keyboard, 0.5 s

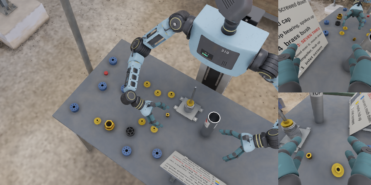R 85 1363 542, 81 50 -30, -35 0 -94, 98, tips 19 -57 131, 19 57 131, -19 57 131, -19 -57 131. L 368 1255 350, -87 50 2, 2 0 100, 112, tips 19 66 131, 19 -66 131, -19 -66 131, -19 66 131. Base. Camera 1477, -3 89 45, 100 3 0

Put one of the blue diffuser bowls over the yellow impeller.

R> a61 f7 s47 e20
